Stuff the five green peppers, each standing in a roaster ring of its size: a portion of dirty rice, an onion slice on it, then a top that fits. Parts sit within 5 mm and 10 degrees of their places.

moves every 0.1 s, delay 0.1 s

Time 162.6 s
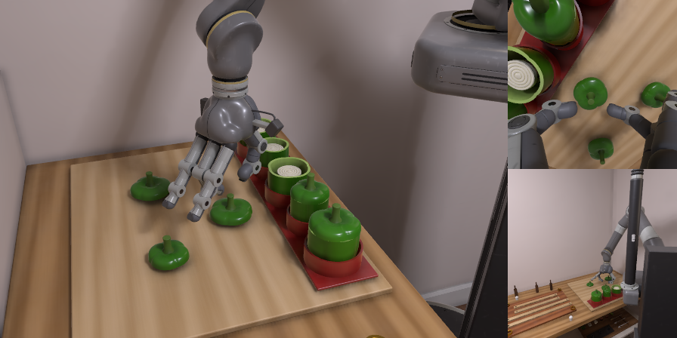C530 R489622447498600497437496423046t500464657i530623658m500534660r470622659e532470484

Ri500502498
hold
hold
hold
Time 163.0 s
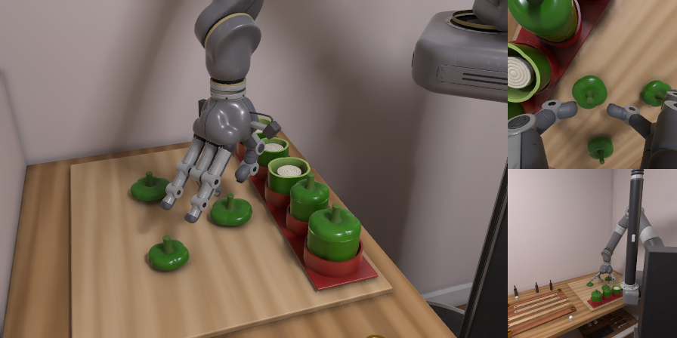C530 R489622447497600497437496423046t500464657i530623659m500534660r470622659e532470483

hold
R500505500t500507500i500502498m500492500r500503498
R500511500t500511500m500488500
R500515500t500511500m500488500
R500517500t500511500m500488500
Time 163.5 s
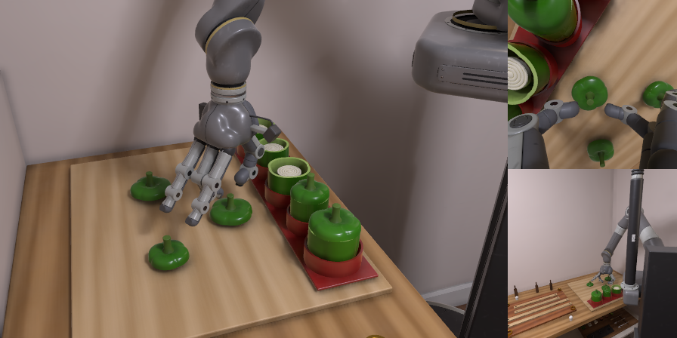C530 R488625447497600497437496423035t500469658i530622659m500527660r470623658e531472483

R500514501t500508500m500490500
R500509500t500507500m500495500
Rt500504500m500499500
Rt500498499i500502498m500496498r500498502
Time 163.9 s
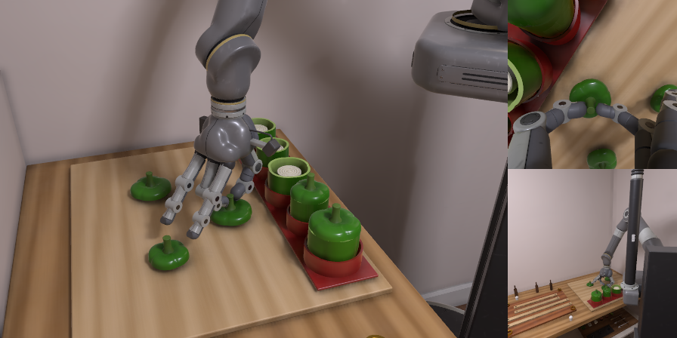C530 R488631447498600497437496423013t500479658i530622660m500515660r470625657e528476481

Rt500499498i500499501m500493497r500493506
Rt500500498i500494505m500491496r500493506
Rt500502498i500492506m500494497r500492506
Rt500505498i500491507m500494498r500492506
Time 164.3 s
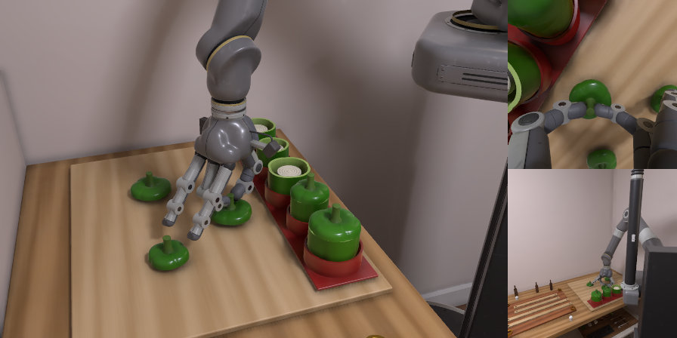C530 R488631447497600497437496423010t500479657i530620662m500512659r470619661e528476481

Ri500492505r500492506
R500498500i500493505r500492505
R500495500i500495503m500493498r500492505
R501486501t500505499i500494503m500493497r500492505
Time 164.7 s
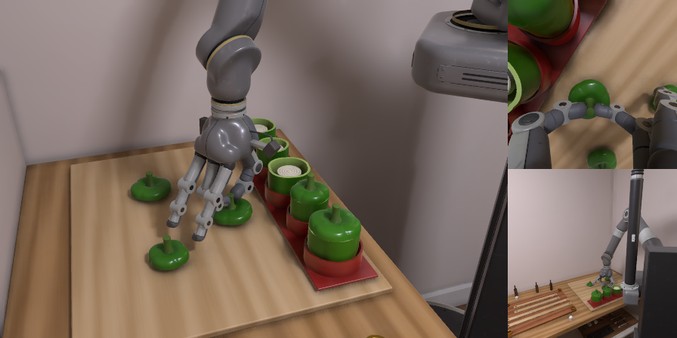C530 R488631447497600497437496423008t500480657i530609669m500511659r470610668e528476481

R503475502i500497502r500492505
R510463505i500495502m500492496r500492504
R518456509
R529460514
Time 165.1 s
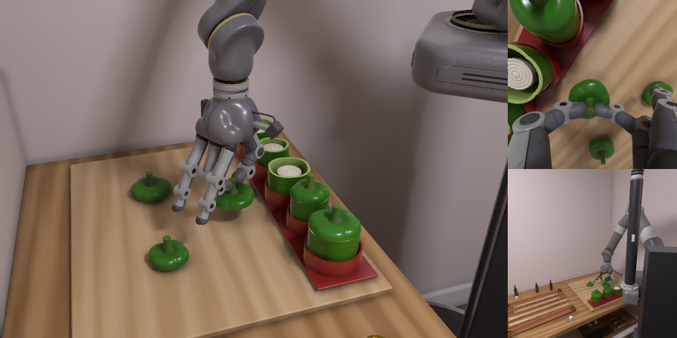C530 R491618449497600497437495423008t500480658i530602673m500511660r470599675e538464485

R537469518t500503499i500495502m500493497r500497501
R543480521i500494503m500494497
R544490522
R535497517
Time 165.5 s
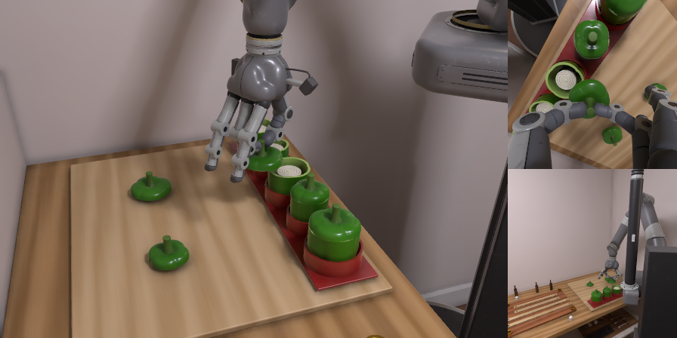C530 R505606456496600497437495422008t500480658i530597675m500511660r470595676e551453489

R522500511i500500499r500501500
R509500505t500502499i500502499m500495497r500502499
R503500502i500503499r500502499
Ri500504499r500503499
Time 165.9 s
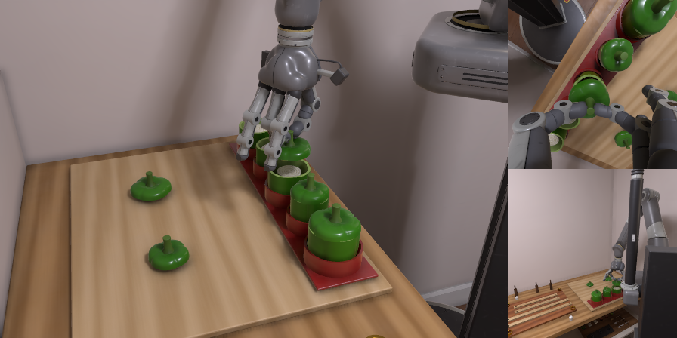C530 R516605461497600497437495423008t500480658i530596675m500511660r470596676e557449491

R500500500i500502499
Rt500503498
Rm500494497r500499500
Rt500504498i500499500
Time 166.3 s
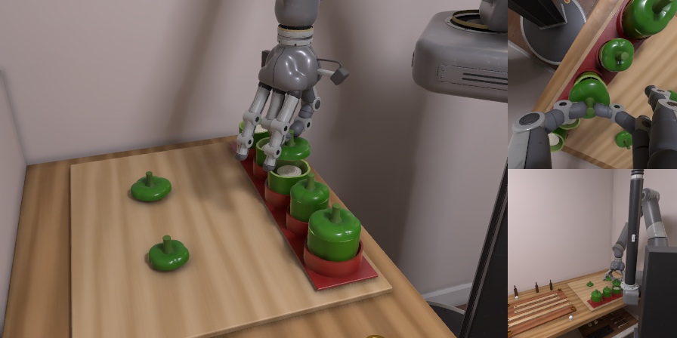C530 R516605461497600497437496423008t500480658i530598675m500511660r470599675e557449491

R500500500i500498501r500498501
Ri500497501r500498501
hold
R500501500i500498501r500498501
R500505500
R500511500
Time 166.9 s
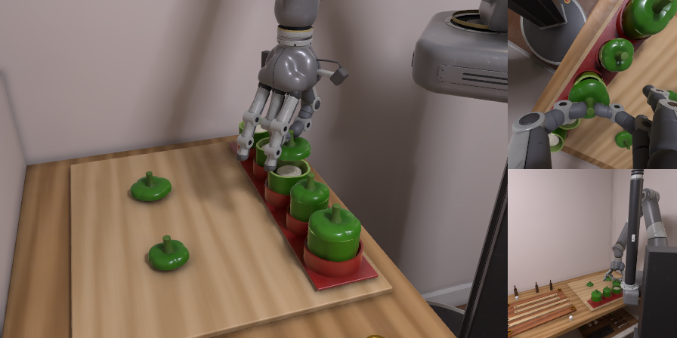C530 R516605461497600497437496423008t500480658i530595676m500511660r470596676e557449491

R500516500
R500517500
R500514500
R500509500
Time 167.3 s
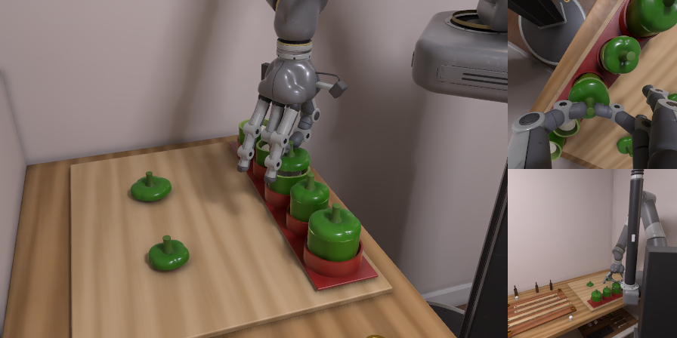C530 R516612461498600497437496423008t500480658i530595676m500511660r470595676e551453488

hold
hold
hold
hold
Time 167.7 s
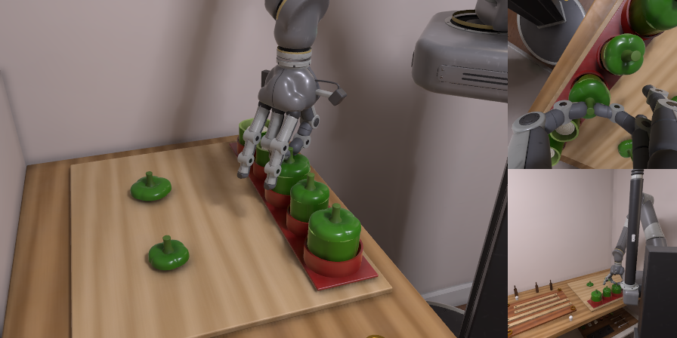C530 R516614461497600497437496423008t500480658i530595676m500511660r470595676e549454487

Rt500502499m500496498
R500499500t500500501m500499500
R500498500t500498500m500501500
R500497500t500497500m500503500
R500489500t500496499m500504499
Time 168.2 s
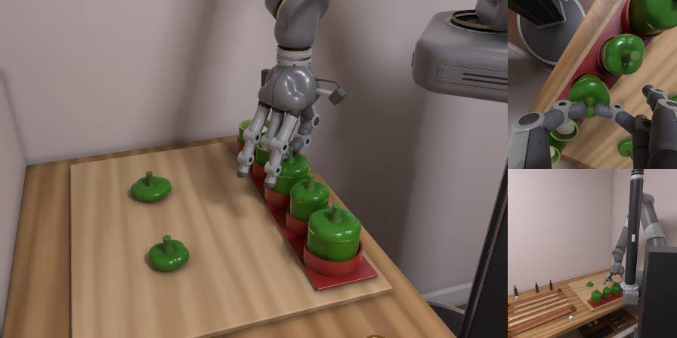C530 R516614461497600497437496423011t500478658i530595676m500513661r470595676e550454487

R500481499t500493500i500509496m500511500r500508496
R497478497t500486501i500517491m500518500r500517491
R490481492t500487502i500517490m500517500r500520488
R478490482t500493500i500516489r500519487
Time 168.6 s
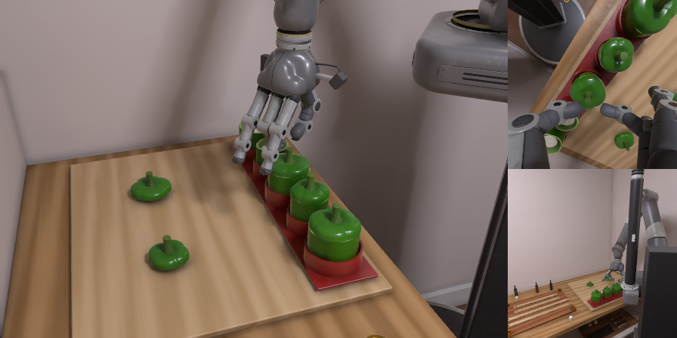C530 R515605460497600497437496423034t500469658i530607670m500526661r470607671e555450490

R468499473i500514490
R463505468i500511492r500508493
R463509468i500506495r500504496
R464512469i500502498r500503497
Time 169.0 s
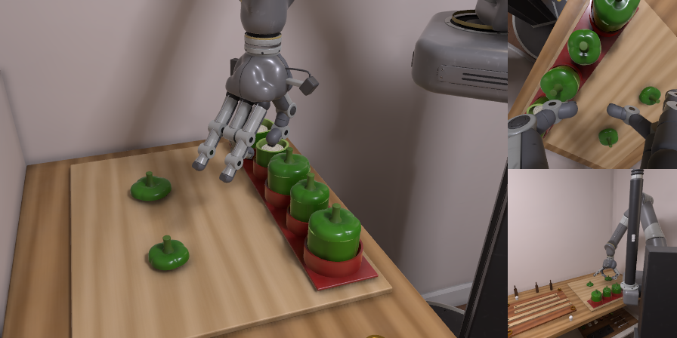C530 R499606446498600497437496423046t500464658i530623658m500534660r470621661e545457485

R464514469i500502498r500505496
R463515468e472528486
R463516469
R464516470r500501499
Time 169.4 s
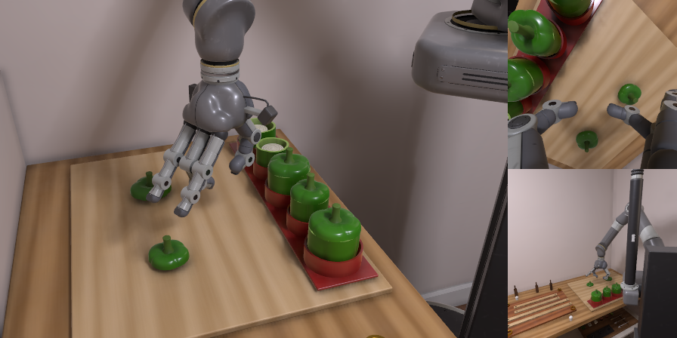C530 R485612434498600497437497423046t500464658i530622659m500534660r470624657e536466480

R465517470
R466517471
R468516473i500503497
R477512480
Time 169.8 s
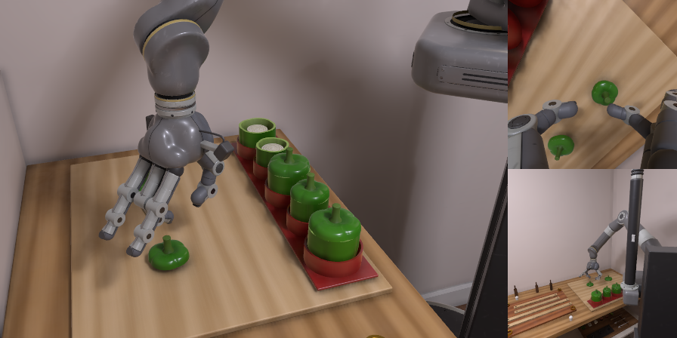C530 R469619420498600497437497423046t500464658i530622659m500534660r470625657e525481472

R486508487
R493503495
hold
hold
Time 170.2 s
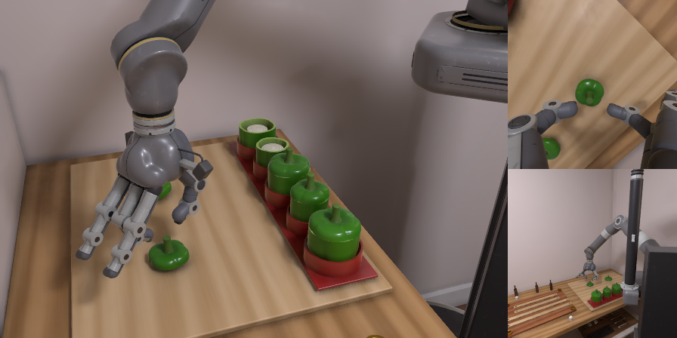C530 R464623416498600497437496423046t500464658i530622659m500534660r470625657e521489467

hold
hold
Ri500504496
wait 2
R500505500t500507500i500502498m500491500
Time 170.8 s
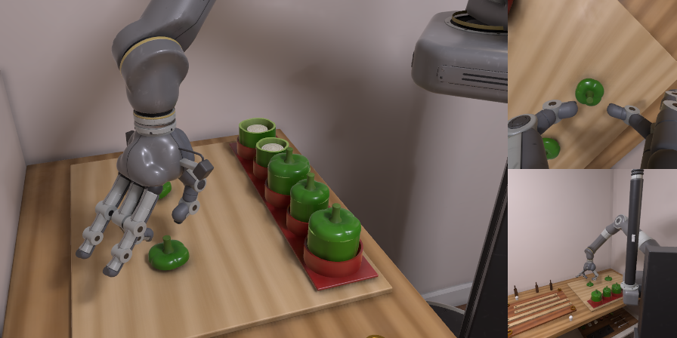C530 R464623416497600497437496423046t500464658i530622659m500534660r470625657e521488467

R500511500t500510500m500488500
R500515500t500512500m500488500
R500517500t500511500i500503497m500487500
R501514500t500509500m500493500
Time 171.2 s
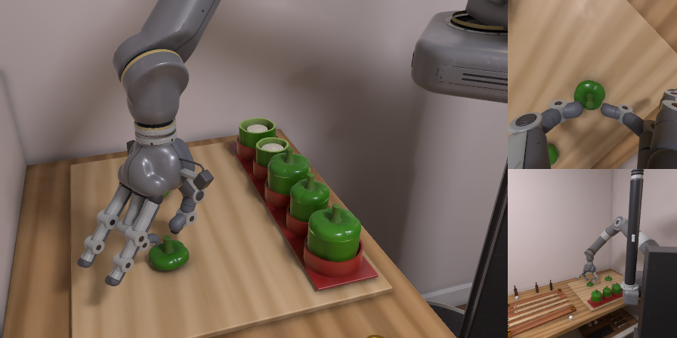C530 R464628416497600497437496423024t500474658i530621660m500522661r470625657e520491466

R501508500t500507500m500494500
R500503500t500497499m500498499
Rt500498499i500503498m500494498r500497502
Rt500500498i500499501m500492497r500494505
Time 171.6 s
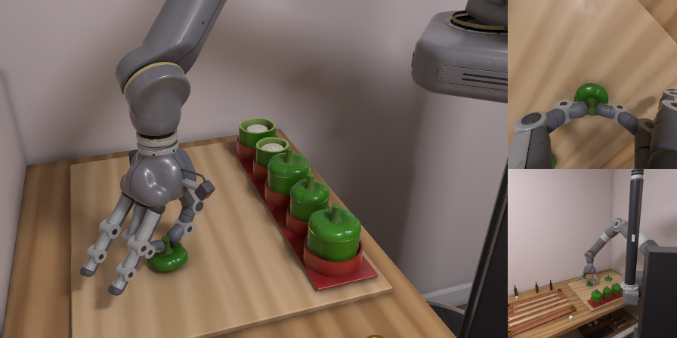C530 R464631415497600497437496423013t500479658i530620661m500515660r470625657e519494466

Rt500503498i500494505m500491496r500493506
Rt500504498i500492506r500492506
Rt500505498i500491507m500493497r500492506
Ri500493505r500492506
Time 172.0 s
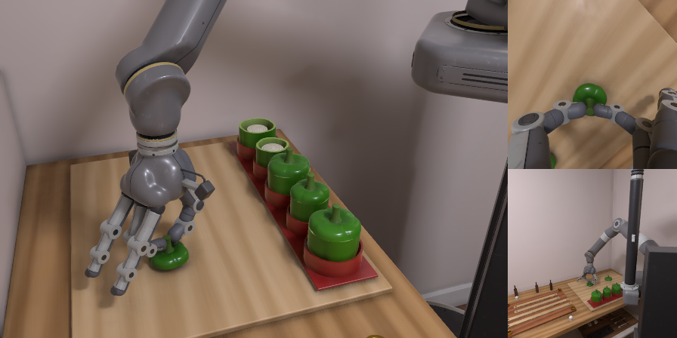C530 R464631416497600497437496423009t500479657i530615665m500511659r470616664e519494466

R500498500i500493505r500492505
R501495501i500496503m500493497r500492505
R504490506i500497502r500492505
R509485513i500499500r500492505
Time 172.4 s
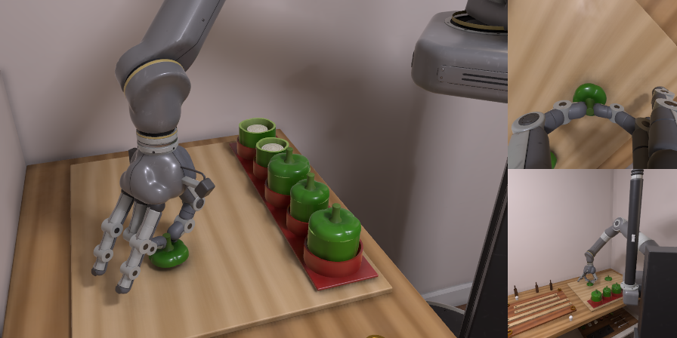C530 R464629416497600497437496423008t500479657i530608670m500511659r470605671e520492467

R516482524r500493504
R523480534
R526481539
R527482540
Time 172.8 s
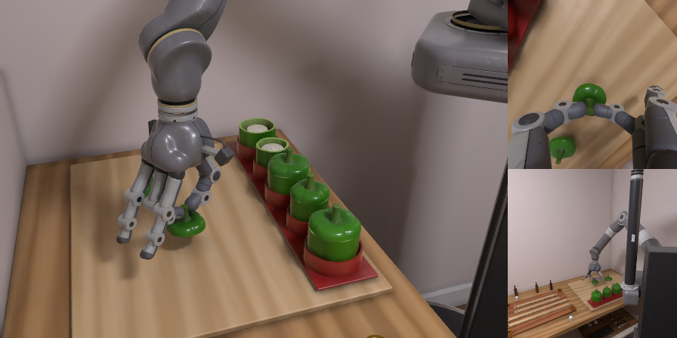C530 R473620430497600496437495423008t500479657i530602674m500511659r470599675e526478476

R527484541
R527485541
R527486541
R527487542
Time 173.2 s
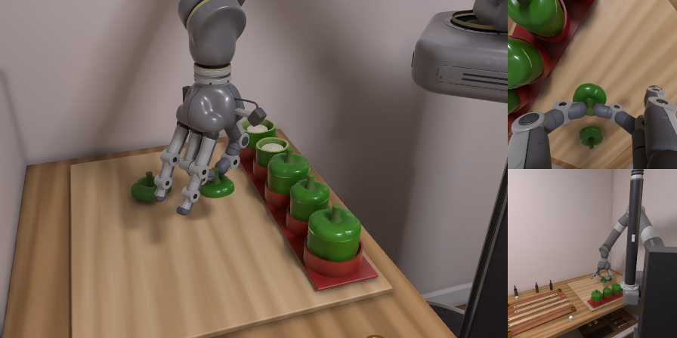C530 R484614446496600496437495423008t500479657i530601674m500511659r470598675e533469484

R527488542
R527488541
R527489541
R527490541
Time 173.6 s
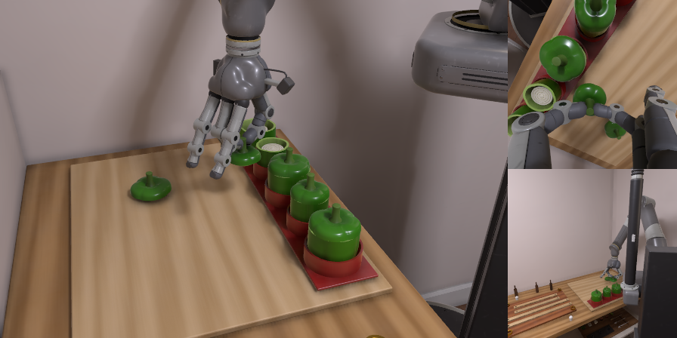C530 R497608467497600496437495422008t500479657i530601674m500511659r470598675e547457496

R527492540
R525493538e524489521
R519496529
R511498518
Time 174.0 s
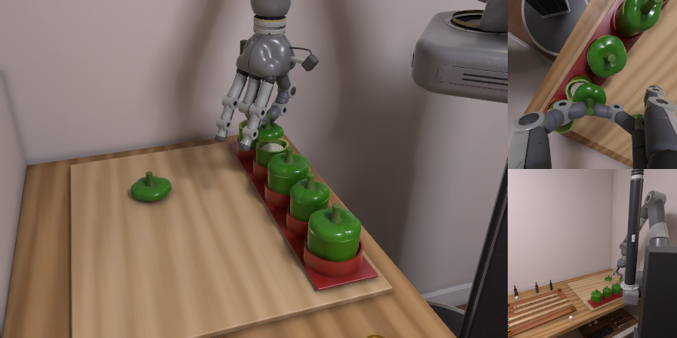C530 R508605483497600496437495422008t500479657i530601674m500511659r470598675e558452505

R505499508
hold
hold
hold
hold
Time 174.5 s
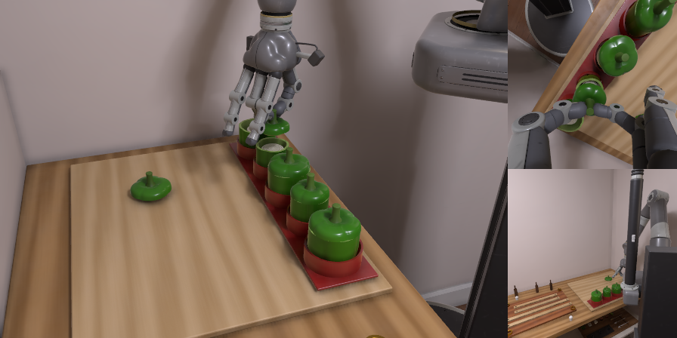C530 R509605485497600497437496422008t500479657i530601674m500511659r470598675e559451506

hold
hold
R500506500
R500512500
R499516500
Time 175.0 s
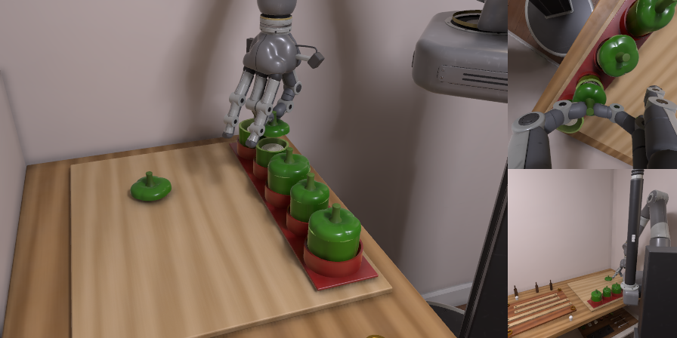C530 R509607485497600497437496423008t500479657i530601674m500511659r470598675e558452506

R499517500
R501514500
R500509500
R500504500
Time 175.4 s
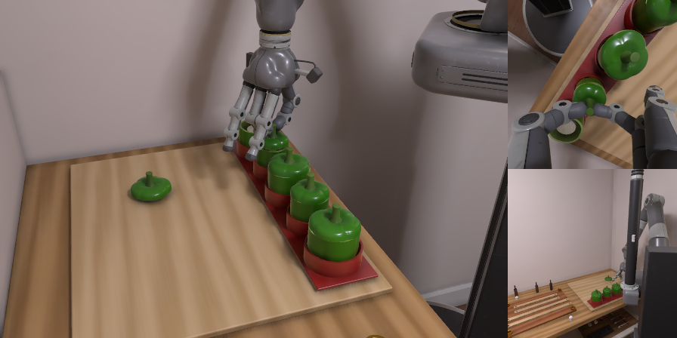C530 R509614485498600497437496423008t500479657i530601674m500511659r470598675e552456505

hold
hold
R500499500t500503499i500505497m500494498r500499500
Rt500501499i500502499m500498499
R500498500t500499500i500501500m500501500r500501500
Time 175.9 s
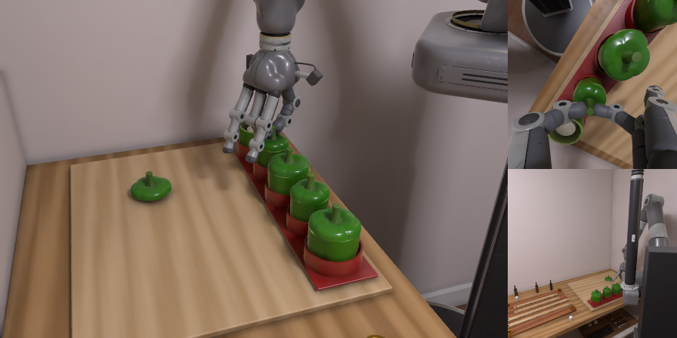C530 R509614485497600497437496423008t500479658i530602674m500511660r470597675e551456505

R500496500t500498500i500499500m500502500r500501500
R500488500t500497500m500503500
R499480500t500495500i500498502m500504499
R493478498t500489500i500510494m500515499r500512492
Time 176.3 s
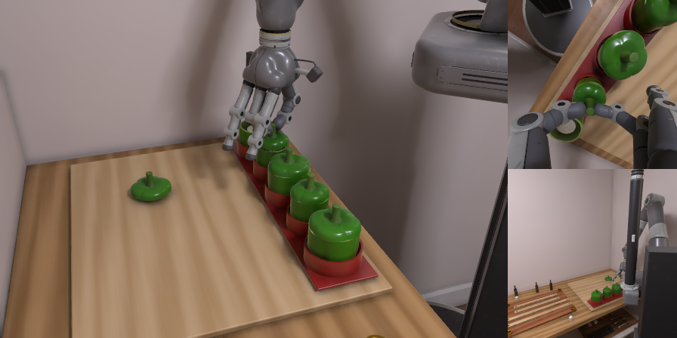C530 R509612485497600497437496423013t500477658i530601674m500513660r470599675e553455505

R484481495t500486502i500516489m500519500r500519488
R468491491t500491500i500518487r500520487
R455502488i500514489r500514490
R450510487i500509492r500508493
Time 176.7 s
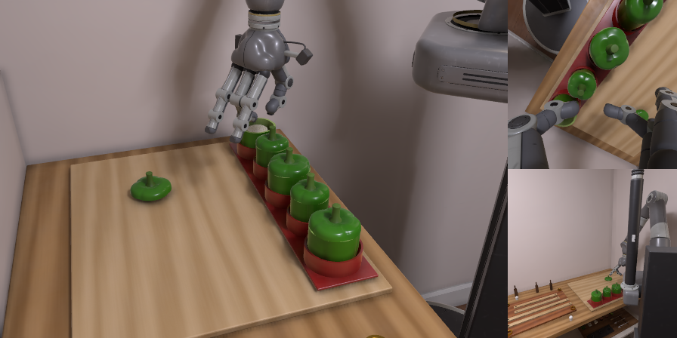C530 R499604482497600497437496423043t500465658i530617663m500532660r470618663e552456506

R450513487i500505495
R451515487i500503497r500503497
R451517486r500505496
R451519487
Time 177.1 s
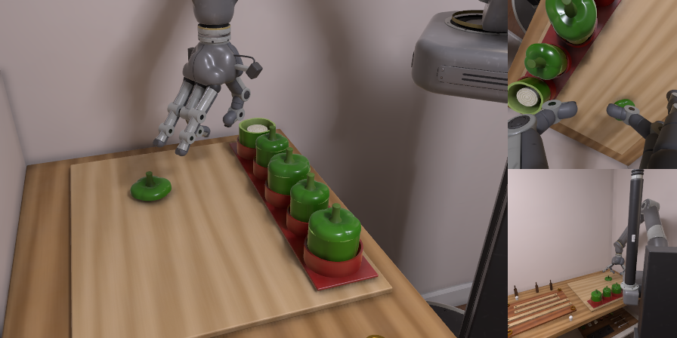C530 R479609477498600497437496423046t500464657i530623658m500533660r470621661e540465504

R451519487r500503497
R453519487
R457519488
R467515492
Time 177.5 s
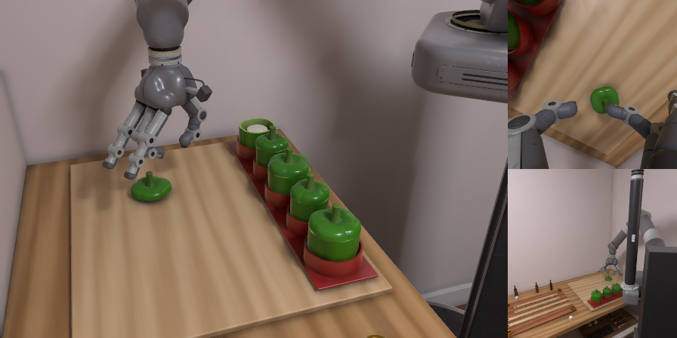C530 R457618471498600497437496423046t500464658i530624657m500533660r470625657e526481500

R479510495
R491504498
hold
hold
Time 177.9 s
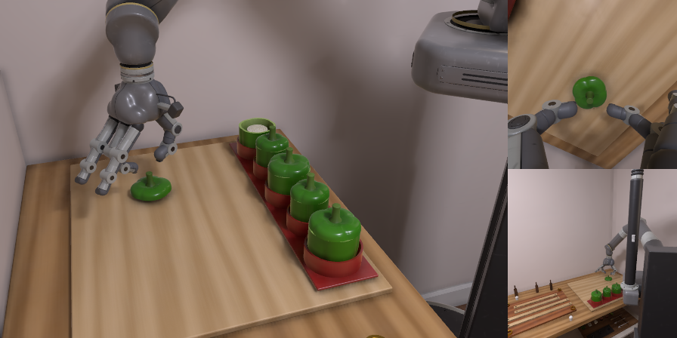C530 R447623468498600497437496423046t500464658i530624657m500533660r470625657e520491497

hold
R500500500
hold
hold
R500505500t500507500m500492500
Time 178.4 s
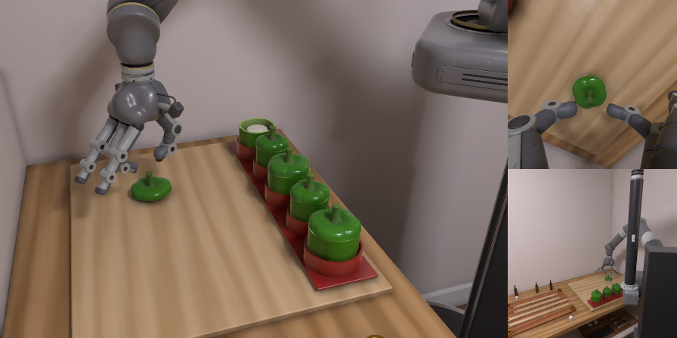C530 R447623468497600497437496423046t500464658i530624657m500533660r470625657e520490498

R500511500t500511500m500488500
R499516500t500511500m500488500
R499517500t500511500m500488500
R500514500t500509500m500490500
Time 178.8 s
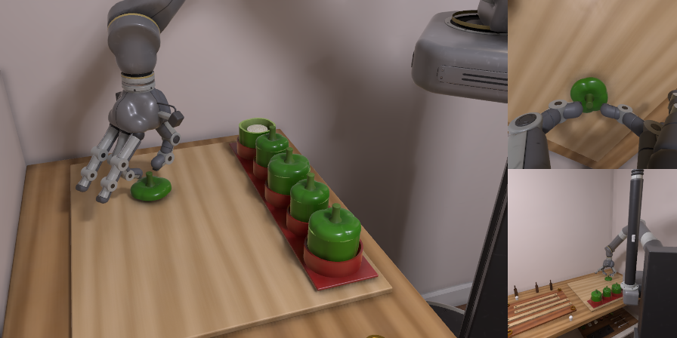C530 R447628468498600497437496423024t500474658i530624657m500522660r470625657e519493497

R500508500t500507500m500495500
Rt500504500m500499500
R501501501t500497499i500499501m500497499r500498501
Rt500498498i500496504m500493497r500493506
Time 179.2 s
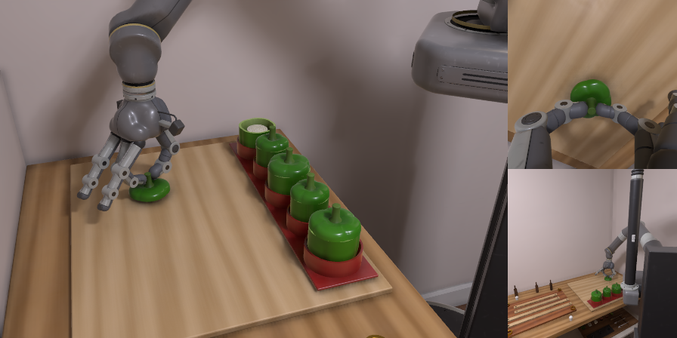C530 R447631468497600497437496423011t500481658i530624657m500515660r470624657e518496497

Rt500500498i500493506m500491496r500493506
R500500500i500492506m500494497r500492506
Rt500505498i500492506m500494498r500492506
Ri500492506r500492506
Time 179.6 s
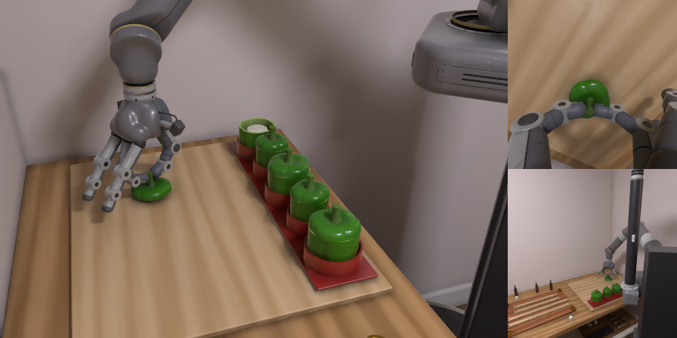C530 R447631468497600497437496423009t500478657i530617663m500511659r470616664e518496497

R500498500i500492505m500494498r500492505
R501495501t500505498i500492505r500492505
R505489504i500492505m500493497r500492505
R511484508i500492505r500492505
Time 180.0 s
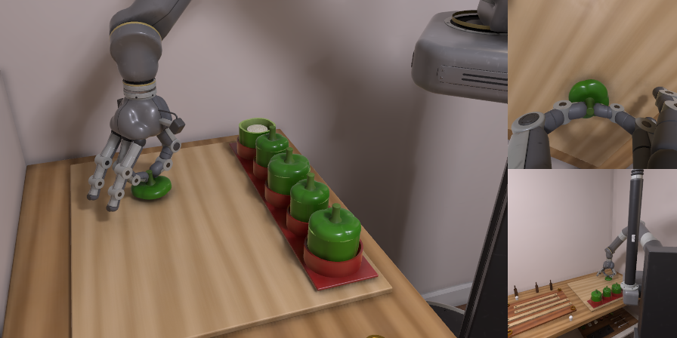C530 R447630468497600497437496423008t500479657i530607669m500511660r470606670e518495497

R521480515i500492504r500492504
R530478522i500492504
R535478527e524468523
R536480528i500496502r500497501e526470522
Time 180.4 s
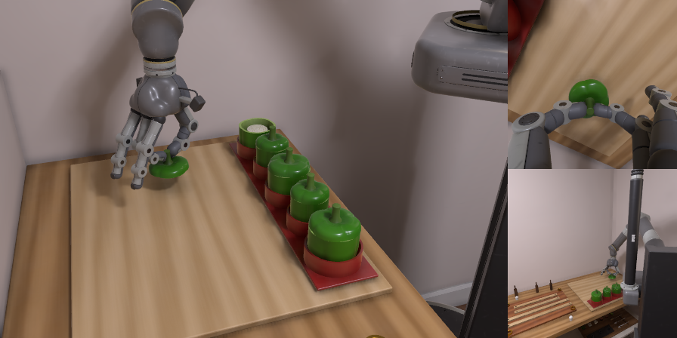C530 R458621476497600497437495423008t500480657i530598675m500511660r470597675e525484502

R537483528
R538484527
R538484527
R538485528
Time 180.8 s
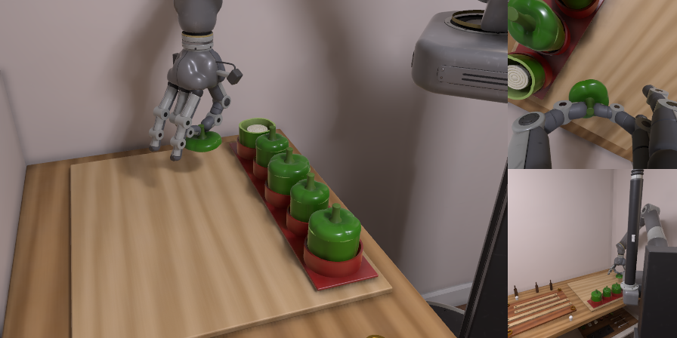C530 R474613488496600497437495423008t500480657i530595676m500511660r470595676e537471510

R538487529
R538488529
R537489528
R534491525
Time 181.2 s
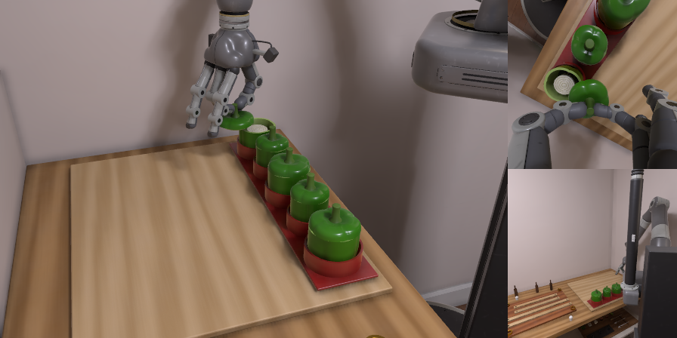C530 R493607503496600497437495422008t500480657i530595676m500511660r470595676e554458517

R525495519
R516498512
R507500505
hold
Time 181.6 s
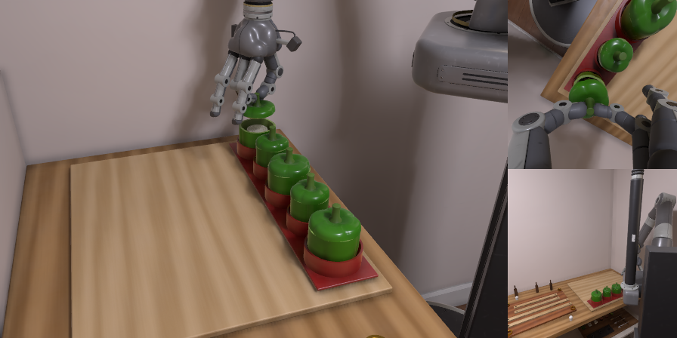C530 R501605509497600497437495423008t500480657i530595676m500511660r470595676e560455519

R500499500
hold
hold
hold
hold
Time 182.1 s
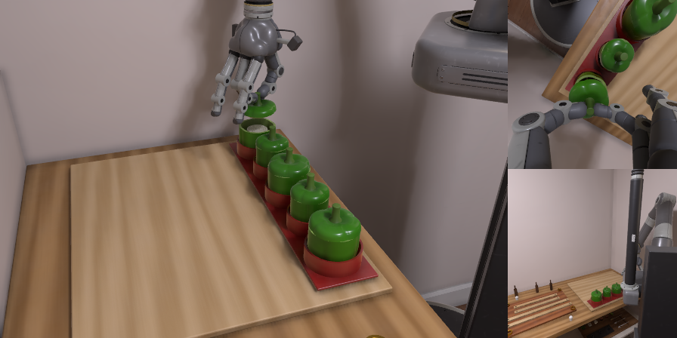C530 R501605509497600497437496423008t500480657i530595676m500511660r470595676e560455519

R500506500
R500512500
R499516500
R500517501
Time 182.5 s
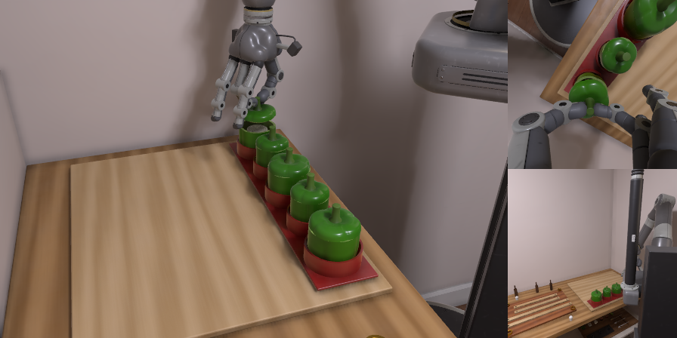C530 R501609509497600497437496423008t500480657i530595676m500511660r470595676e558457519

R500514500
R501509500
R500504500
hold
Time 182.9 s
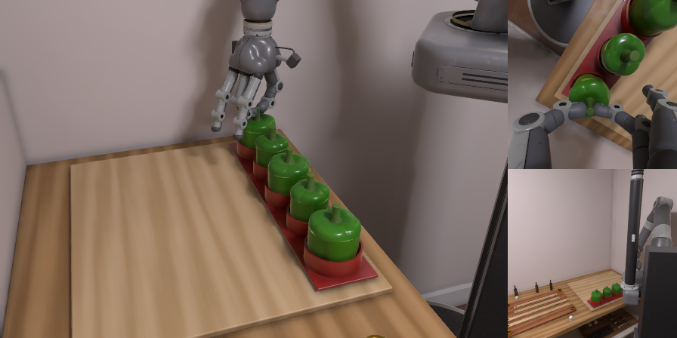C530 R501614509497600497437496423008t500480657i530595676m500511660r470595676e553460520

hold
Rt500504499m500494497
R500499500t500501500m500498499
R500498500t500499500m500501500
R500496500t500498500m500502500
R501489500t500496500m500503500
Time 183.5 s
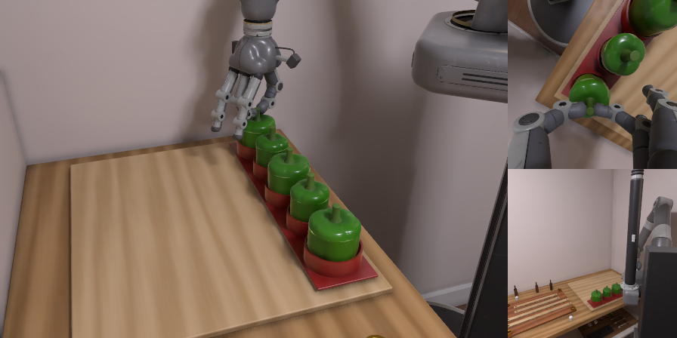C530 R501614509497600497437496423010t500479658i530595676m500512660r470595676e553460520

R501478500t500495500m500504500
R503465499t500489500i500514492m500514500r500514493
R507456498501500499500t500485503i500520489m500521501r500517491
R512454497502500498500t500489502i500520488r500517490
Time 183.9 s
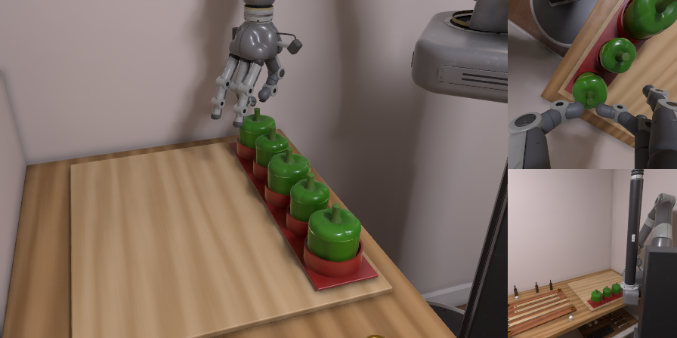C530 R502604509497600497437496423021t500473658i530598675m500518660r470598675e561455518

R514457496t500494501i500516489m500510501r500516489
R512469497501500498500i500510492r500513490
R510481498i500507494r500509493
R505492499500500498500
